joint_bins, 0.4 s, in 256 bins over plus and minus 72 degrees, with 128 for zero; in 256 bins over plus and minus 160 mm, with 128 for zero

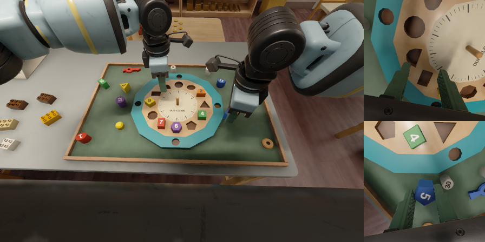R joints 119 38 -80 120 90 -98 8, 435 -133 88, 1 0 -100, 96 -28 1, 30. L joints 129 20 -97 84 95 -86 -20, 568 75 69, 0 0 -100, -99 -12 0, 43. Torso joints 298. Base. Head 1 60. Camera 214 2 421, 50 1 -87, 2 -100 0

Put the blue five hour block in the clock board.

129 105 126 118 127 128 78 55 128 152 127 135 127 128 121 100 129 128 128 128 128 128
